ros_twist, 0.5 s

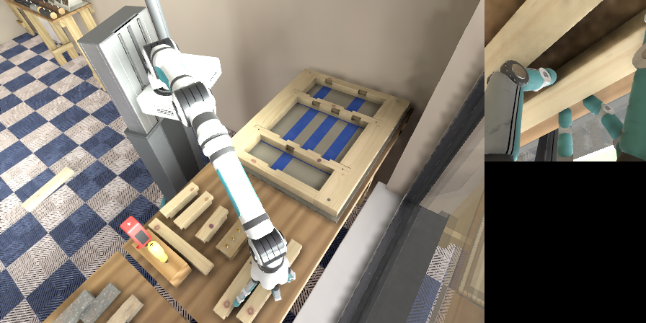R 610 -487 40, 0 0 -100, 95 -31 0, 45, tips 0 -30 147, 112 -36 130, 19 25 147, -18 24 147, -113 -36 129. Base. Camera 714 -716 900, -32 55 -77, 92 37 -11

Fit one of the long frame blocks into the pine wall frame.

twist: {linear: {x: -0.001, y: 0.000, z: -0.003}, angular: {x: 0.00, y: 0.00, z: 0.00}}
gripper: {position: 0.023}
thumb: {thumb_x: 0.000, thumb_y: 0.022, thumb_z: -0.009}
index: {index_x: -0.003, index_y: 0.000, index_z: 0.003}
middle: {middle_x: -0.010, middle_y: -0.015, middle_z: -0.007}
ring: {ring_x: 0.012, ring_y: -0.017, ring_z: -0.008}
little: {little_x: 0.003, little_y: 0.001, little_z: 0.002}
cmd_vel: {linear: {x: 0.000, y: 0.000}, angular: {z: 0.000}}
